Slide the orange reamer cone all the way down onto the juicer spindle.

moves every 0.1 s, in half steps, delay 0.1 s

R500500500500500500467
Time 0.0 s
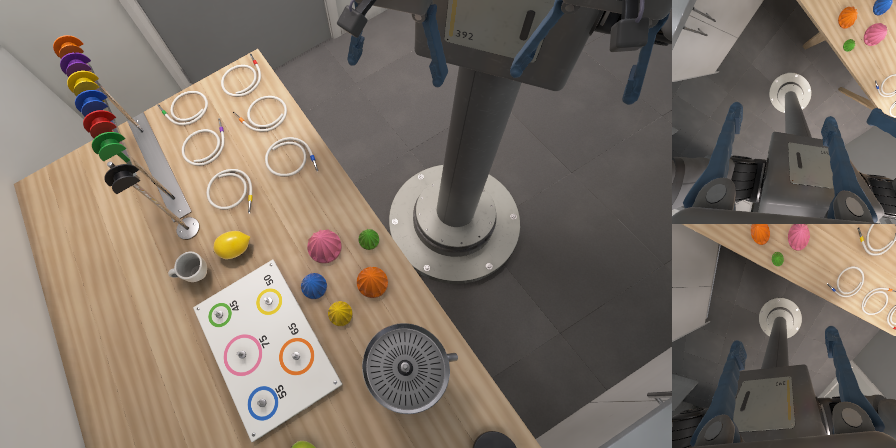C566 R503633371500600500409500542124e435591414 L560622349500600500409500541124e635588328

R499504494
R496510488497502501500
R492522473493504503500
R488536458489506505500
R481554439487508508500
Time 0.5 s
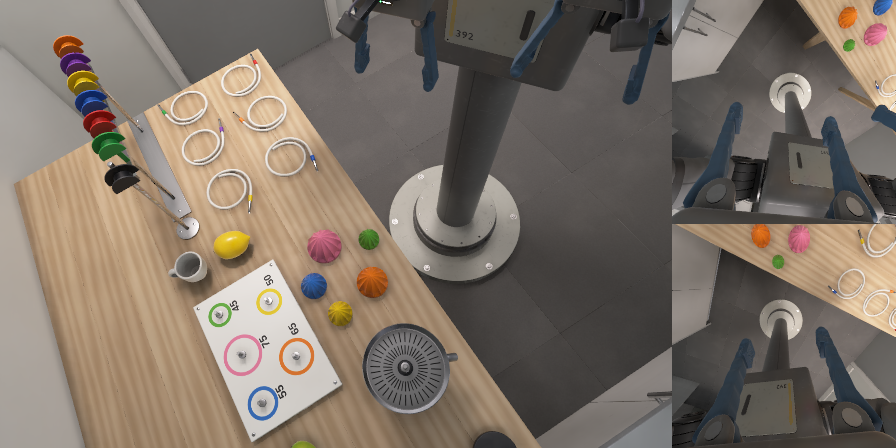C566 R503634369500600498410501543091e435592413 L560622349500600500409500541124e635588328

R477568419483510510500
R474578407480512511500
R473582402478514511500
R471584400477514513500
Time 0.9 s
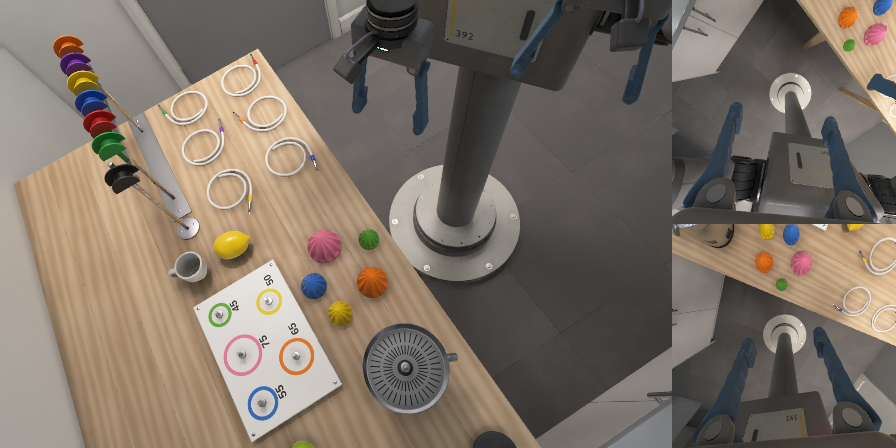C566 R499648353493599488413500549091e435598406 L560622349500600500409500541124e635588328

R471584400477514513500
R471584400477512513500
R471584400477512516500
R471586400477514516500e518548449
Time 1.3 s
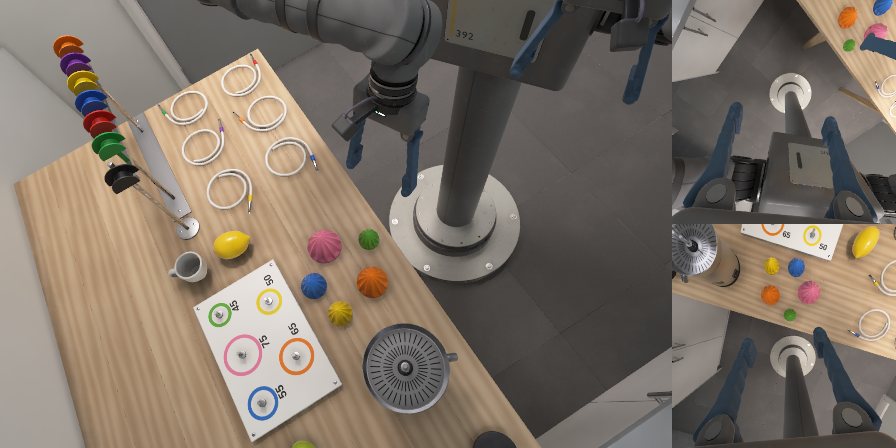C566 R494661337484596477417500556091e436603400 L560622349500600500409500541124e635588328

R471588403477514516500
R473594409478514514500
R476598418480512515500
R481594436485508512500
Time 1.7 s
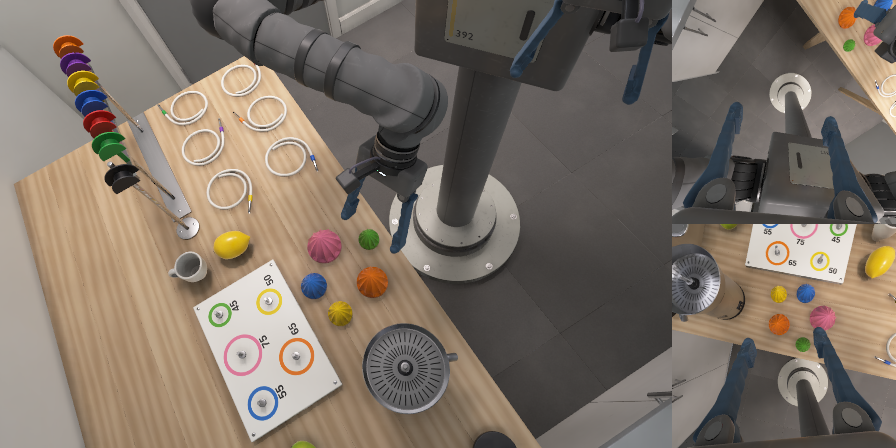C566 R489678320473591467422500563091e440612391 L560622349500600500409500541124e635588328

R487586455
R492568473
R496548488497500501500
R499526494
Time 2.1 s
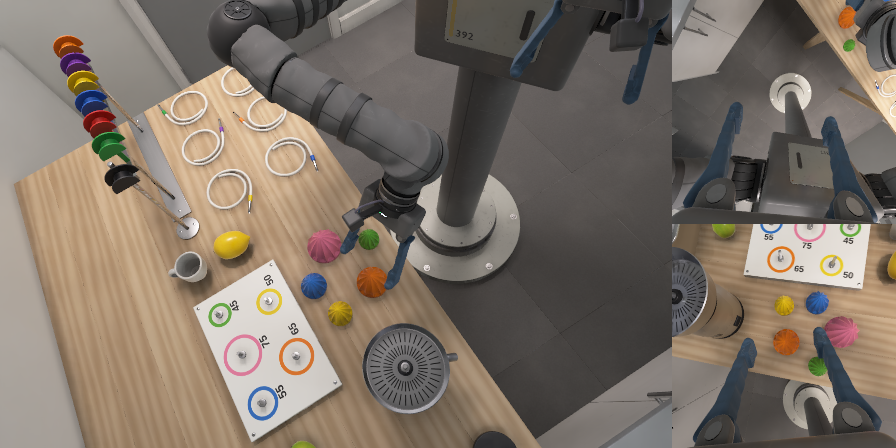C566 R486694310467587463425500566091e443621384 L560622349500600500409500541124e635588328

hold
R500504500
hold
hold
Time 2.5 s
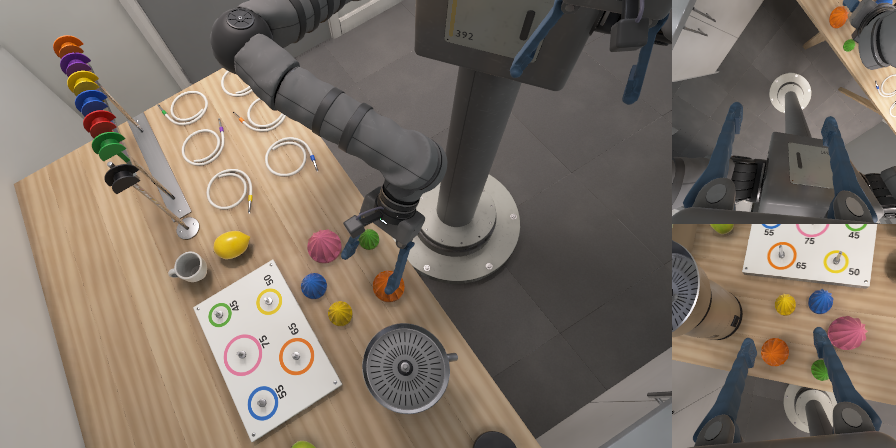C566 R486697310467587462425500566091e443623384 L560622349500600500409500541124e635588328

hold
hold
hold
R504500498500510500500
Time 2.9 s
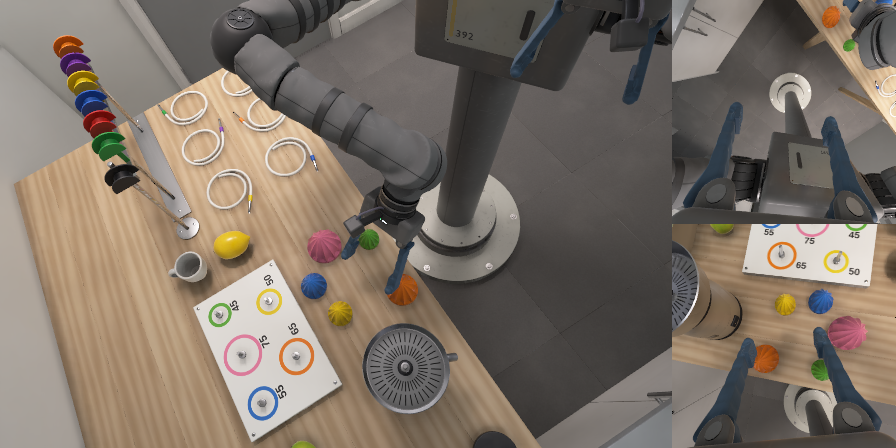C566 R486697310467587462425500566091e443623384 L560622349500600500409500541124e635588328

R509500497500524500500e529504476
R519500494500542500500
R527502492500558500500
R532502493502566501500
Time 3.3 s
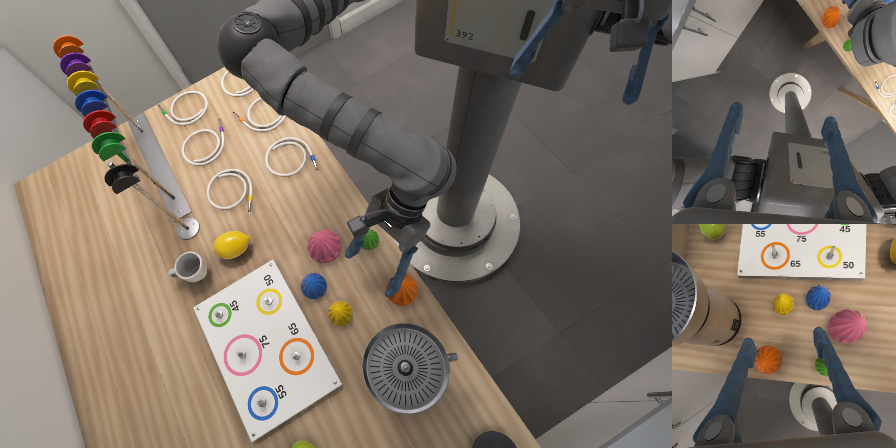C566 R488697309461587469438500578091e451623378 L560622349500600500409500541124e634588328

R533502491501570503500
R533500491499570502500
R534500492499568502500
R534502492500556500500e574516466
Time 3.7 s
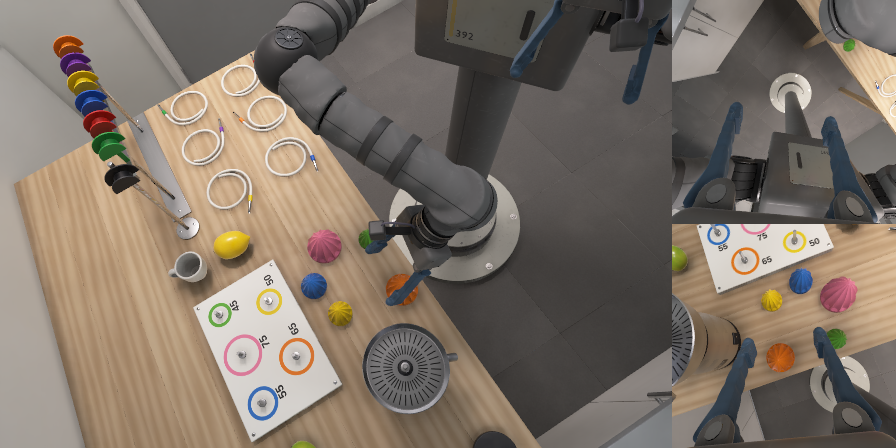C566 R494698307451587489478500598091e468623368 L560622349500600500409500541124e634588328

R534502492500540500500e561518474
R527502492500522500500
R520500492
R511500495
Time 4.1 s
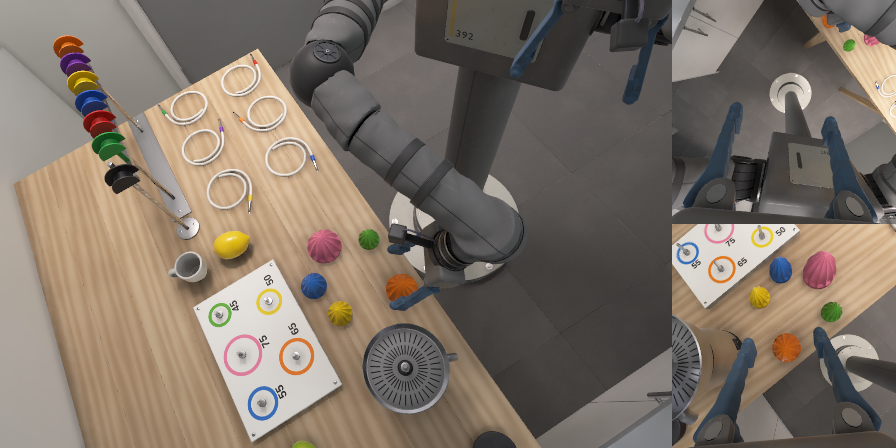C566 R500698306450587501501499600091e476626365 L560622349500600500409500541124e634588328

hold
hold
hold
R500510500
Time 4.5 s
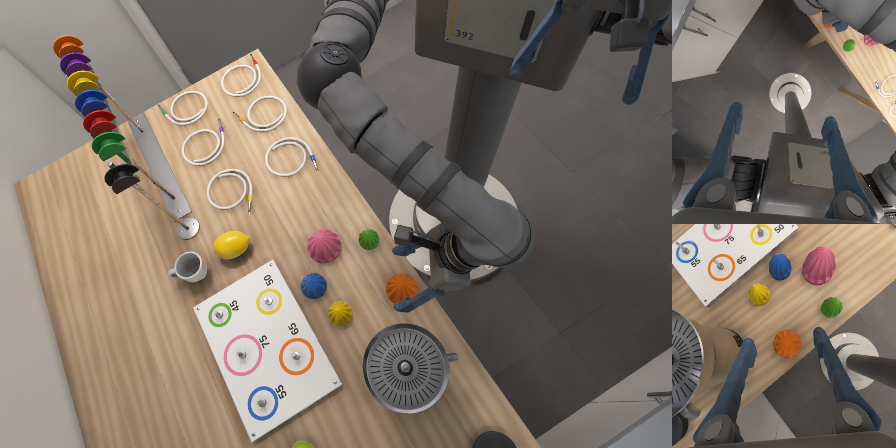C566 R501698305450586501502499600091e478626365 L560622349500600500409500541124e635588328

R500524500498502499500
R500548500
R500564500
R500566500
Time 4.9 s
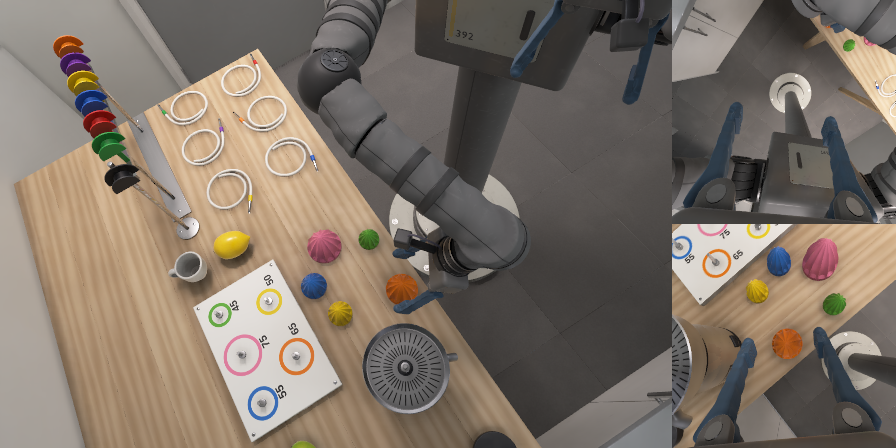C566 R501705305450587501503500600091e478631364 L560622349500600500409500541124e635588328

R500556500
R500542500
R500530500
R500516500
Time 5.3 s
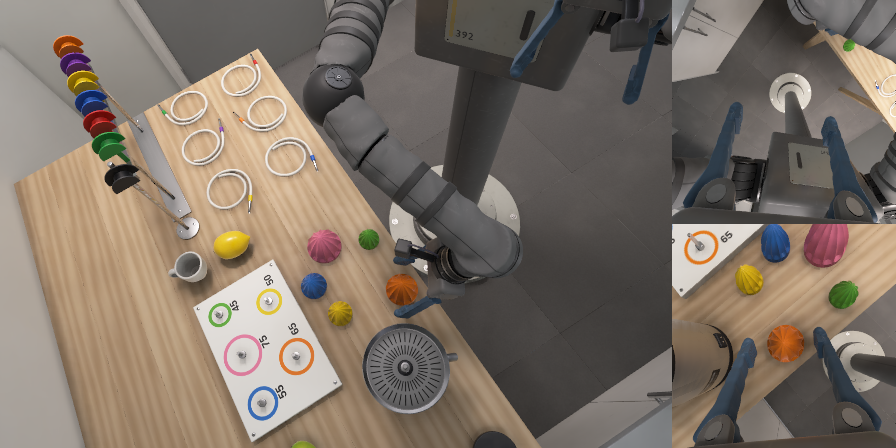C566 R501714305450587502503500600091e478636363 L560622349500600500409500541124e635588328

hold
R500502500
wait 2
R500500500499500502460
R500500500499500502460
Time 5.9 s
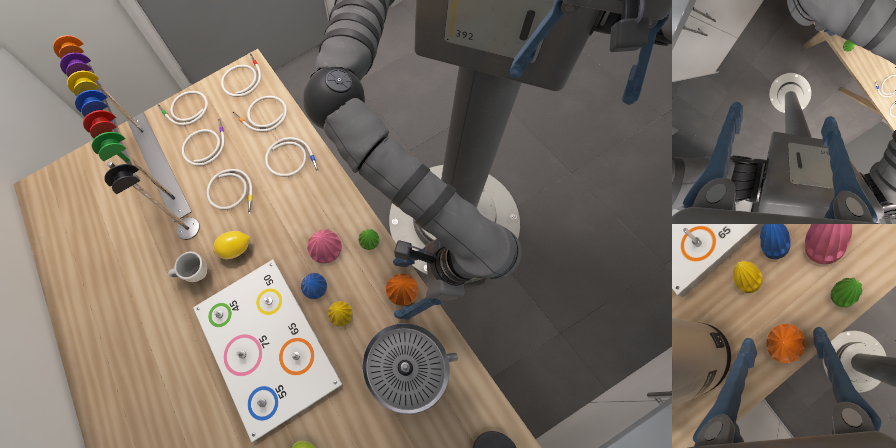C566 R501715305450587501503500600091e478637363 L560622349500600500409500541124e635588328

R502500501500500500460
R500500500500500500460
R500500500500500500460
R500500500500500500490
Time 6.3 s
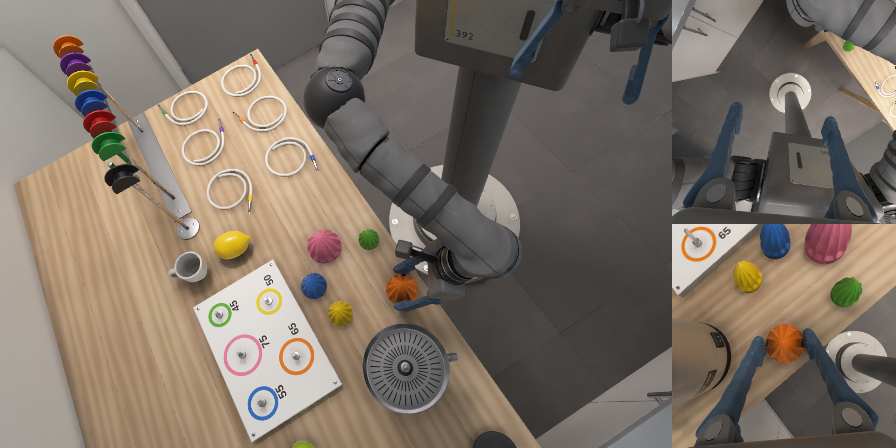C566 R501715305450587501503500600059e478637363 L560622349500600500409500541124e635588328

R500500500500500500490
R500500500500500500490
hold
hold
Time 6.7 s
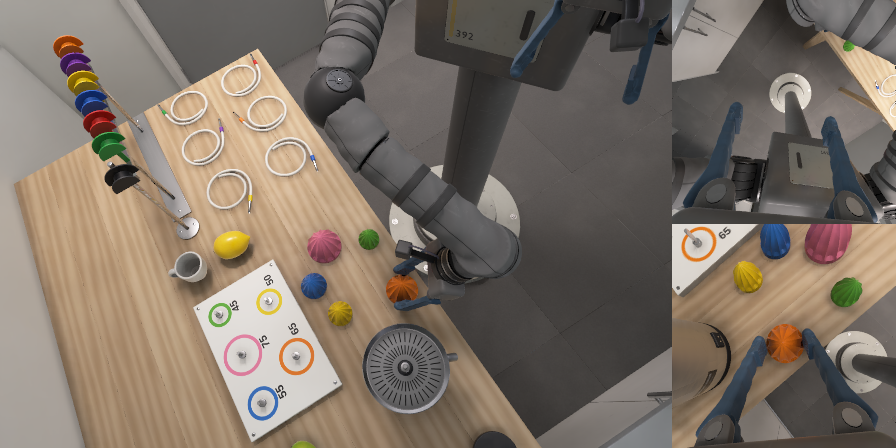C566 R501715305450586501503501600057e478637363 L560622349500600500409500541124e635588328

hold
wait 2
R500490500
R500476500
R500452500e495474504
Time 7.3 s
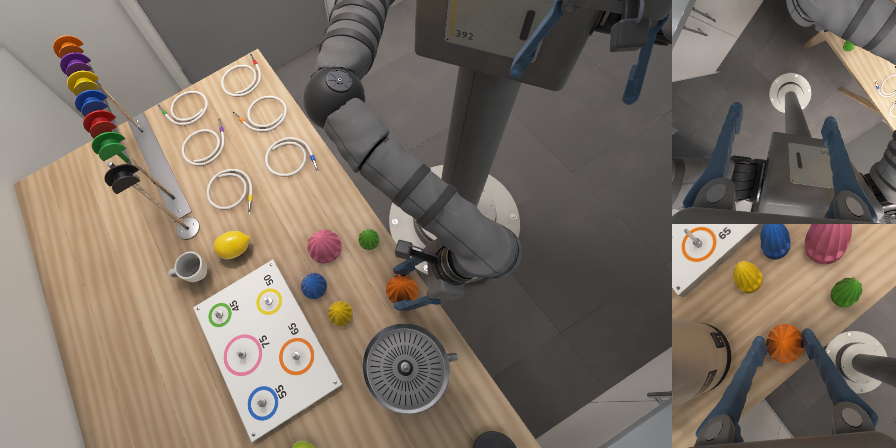C566 R501714305450586501503501600057e478636363 L560622349500600500409500541124e635588328

R500430500500498500500
R498404499500490500500
R499386497500482500500
R501374491502472501500
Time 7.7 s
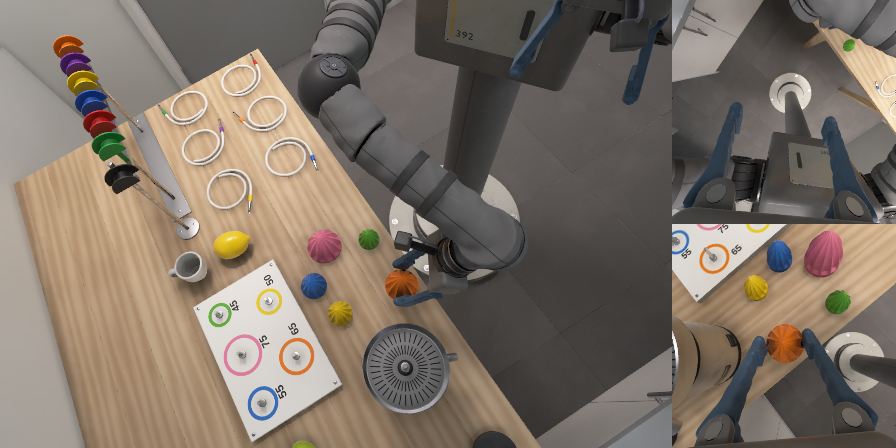C566 R501700305450586498499501600057e476625365 L560622349500600500409500541124e635588328

R501374481502466501500e494418523
R498380460502462501500e504430519
R498392438502462501500e517446511
R499416410502460501500
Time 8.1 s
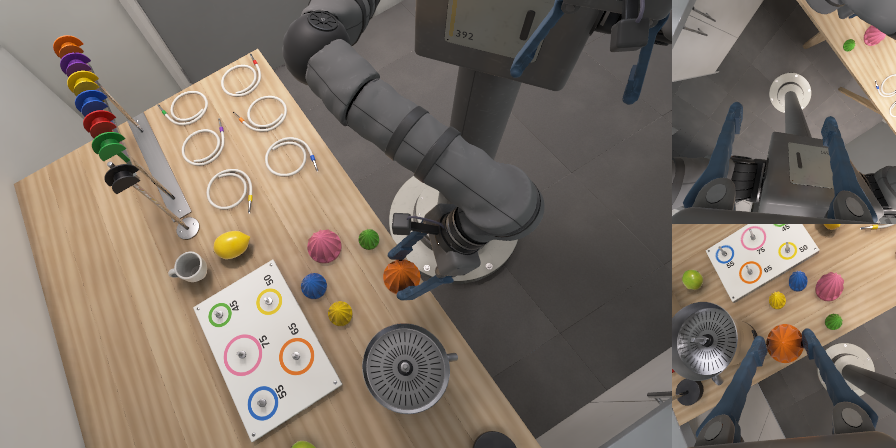C566 R501677300451586488477500597057e477611369 L560622349500600500409500541124e635588328

R499444388500460500500
R496472374497460501500
R496490371497462501500
R495508386496466502500
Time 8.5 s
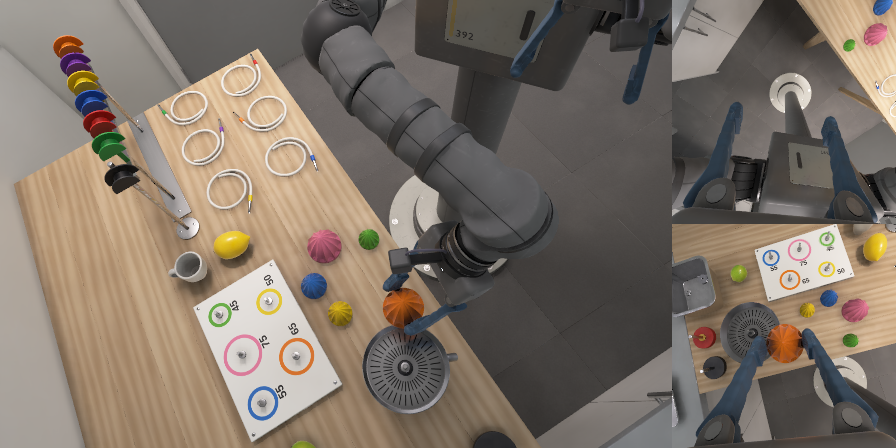C566 R501668280456587478454499589057e489613365 L560622349500600500409500541124e634588328

R498518407496474502500
R499528441496484502500
R500532471
R500530490
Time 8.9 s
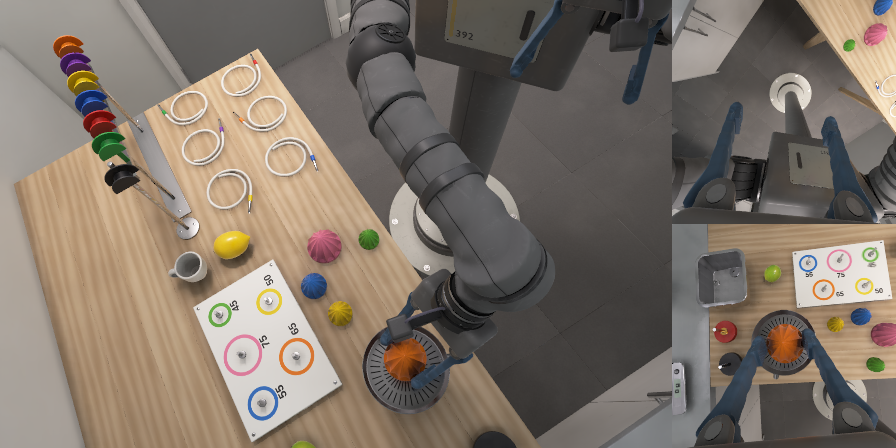C566 R501670266459587472442499581057e499620363 L560622349500600500409500541124e634588328

R498522496
R498512499
R500506500
hold
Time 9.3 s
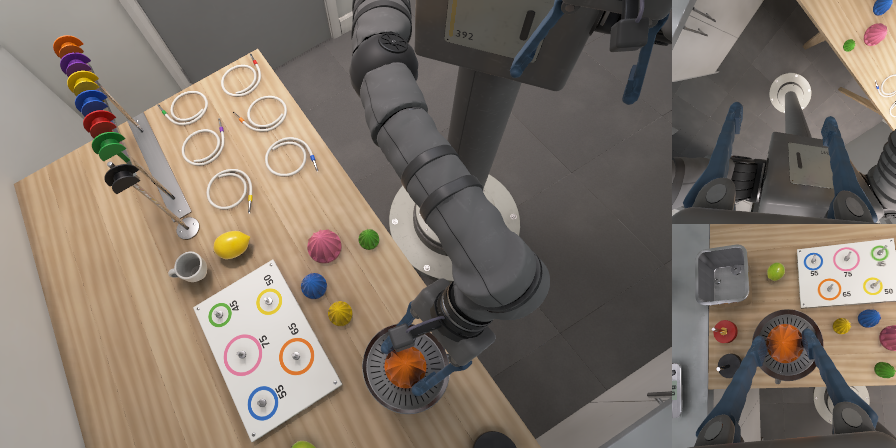C566 R501674264459586470441500581057e499622362 L560622349500600500409500541124e635588328

hold
hold
R500502500
R501504503
R501508503498500499500
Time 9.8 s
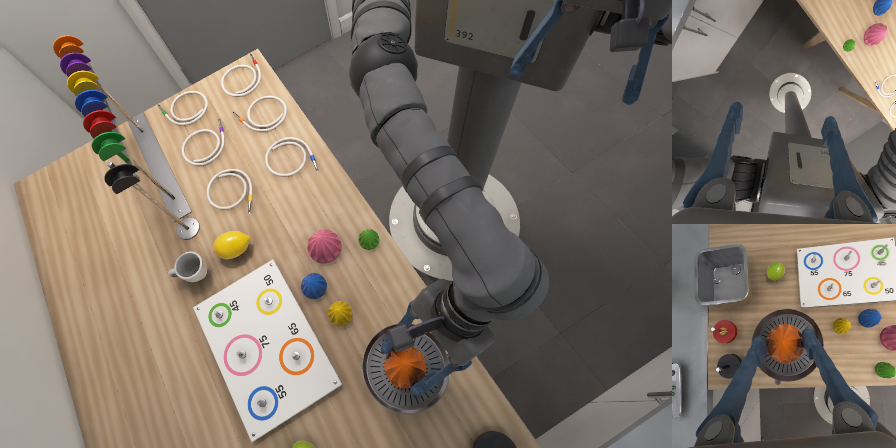C566 R501675265459586470441500581057e498623362 L560622349500600500409500541124e635588328

R501510503
R500512500
R500514500
R500514500
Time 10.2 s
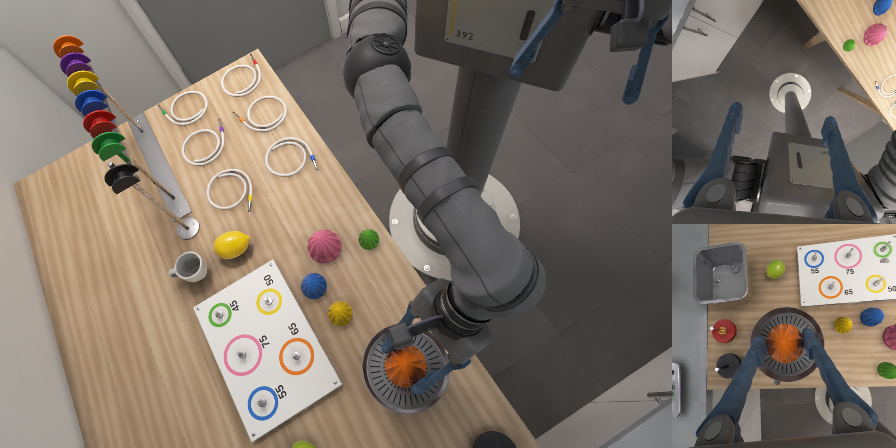C566 R501677265459586470441501581057e496623362 L560622349500600500409500541124e635588328

R500514500
R500514500
R500512500
R500512500
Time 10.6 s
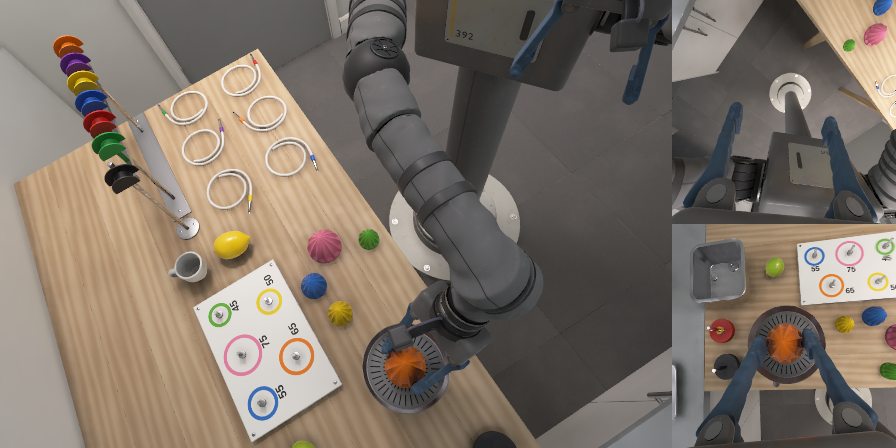C566 R501679265459586470441500581057e496624362 L560622349500600500409500541124e635588328

R500514500
R500512500
R500512500
R500510500
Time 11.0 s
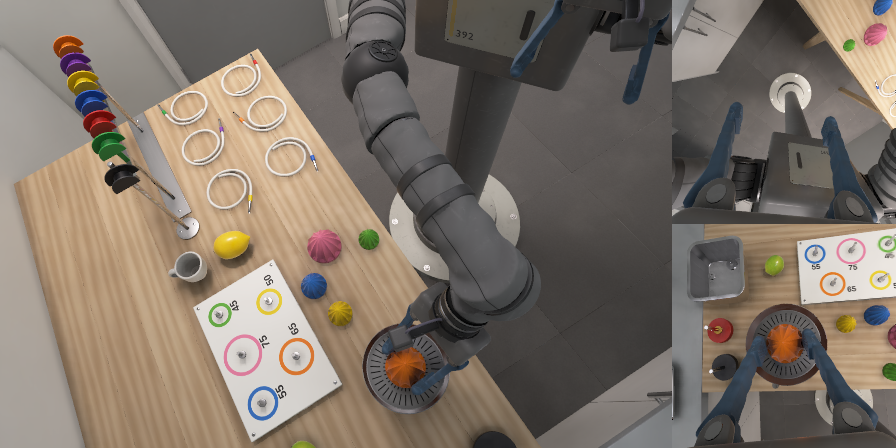C566 R501681265459586470441501581058e495625362 L560622349500600500409500541124e635588328

R500506500
hold
hold
R500500500
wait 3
R500500500500500500522
hold
hold
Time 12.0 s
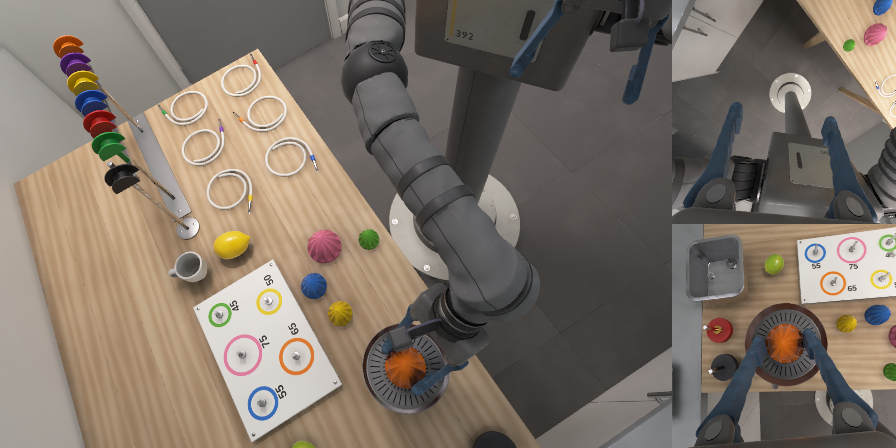C566 R501682265459586470441501581059e495625362 L560622349500600500409500541124e635588328

hold
hold
hold
R500498500
R500494500
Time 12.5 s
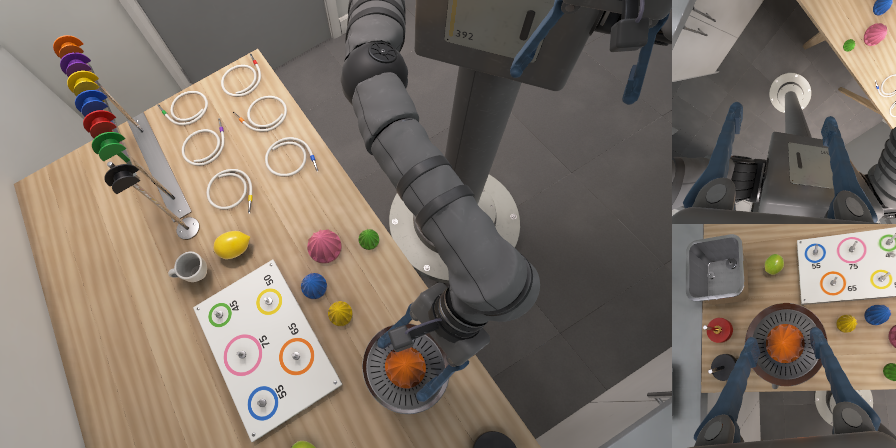C566 R501682265459586470441501581081e495625362 L560622349500600500409500541124e635588328

R500482500
R501462498
R501438498
R500416500
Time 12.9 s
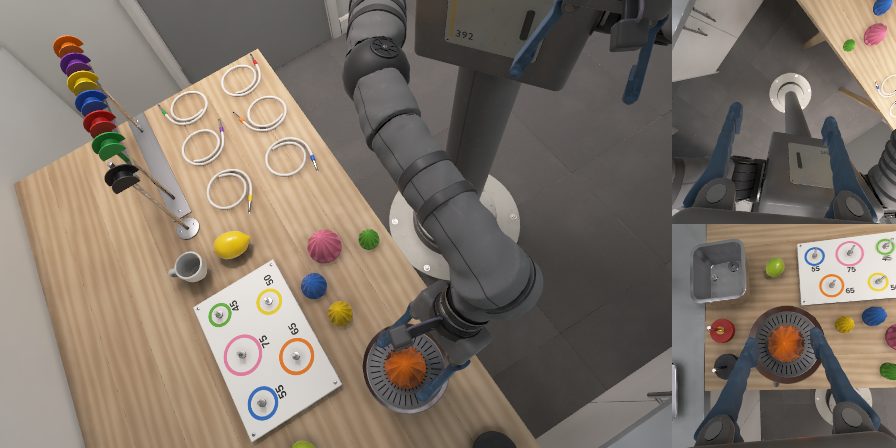C566 R501676265459586470441501581081e497622362 L560622349500600500409500541124e635588328

R500406500
R502410501
R502426501
R500448500
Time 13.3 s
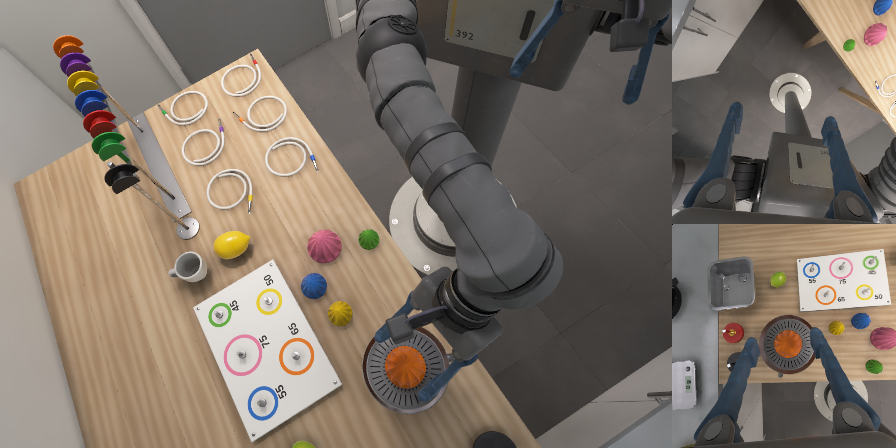C566 R501661265460586470441501581081e502617363 L560622349500600500409500541124e634588328

R498468499
hold
hold
hold
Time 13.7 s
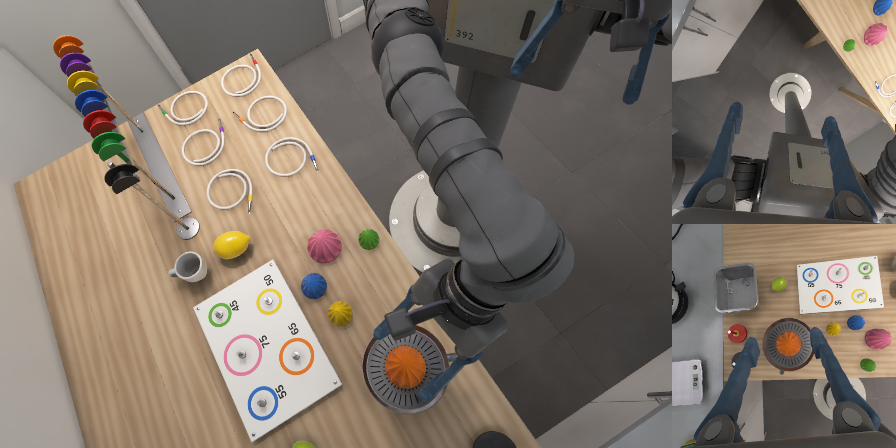C566 R501655265460586470441501581081e507615364 L560622349500600500409500541124e635588328

hold
R502500501
hold
hold
hold
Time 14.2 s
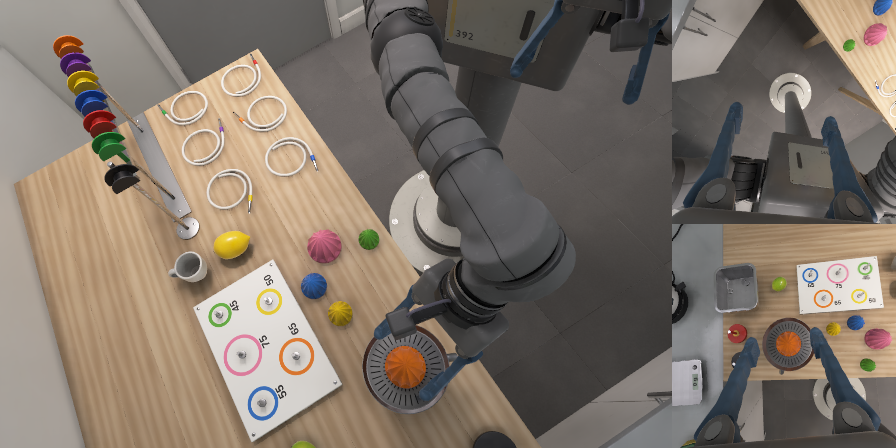C566 R501655265459586470441501581081e507615364 L560622349500600500409500541124e635588328

hold
hold
hold
hold
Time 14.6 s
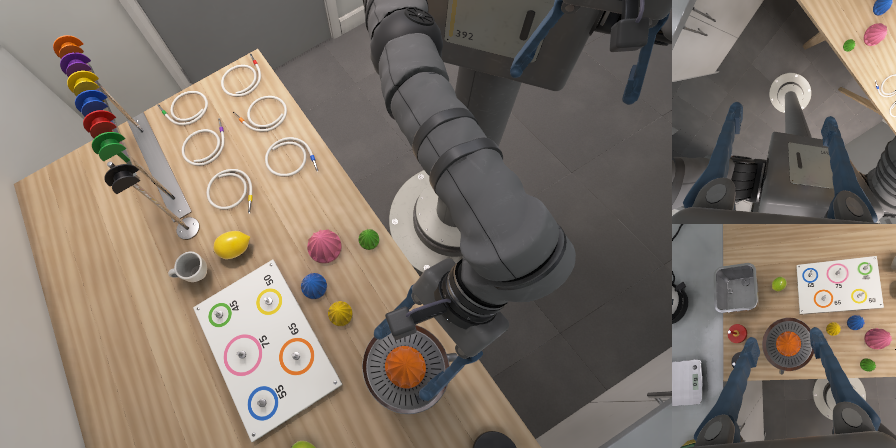C566 R501655265459586470441501581081e507615364 L560622349500600500409500541124e635588328

hold
hold
hold
hold
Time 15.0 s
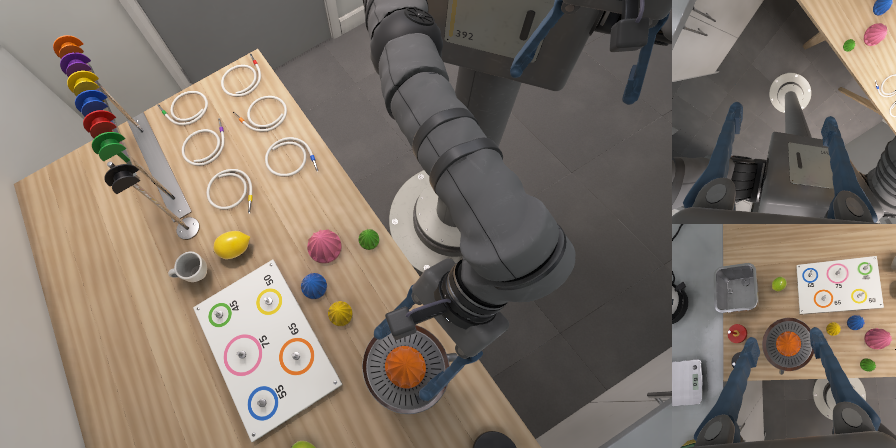C566 R501655265459586470441501581081e507615364 L560622349500600500409500541124e635588328

done
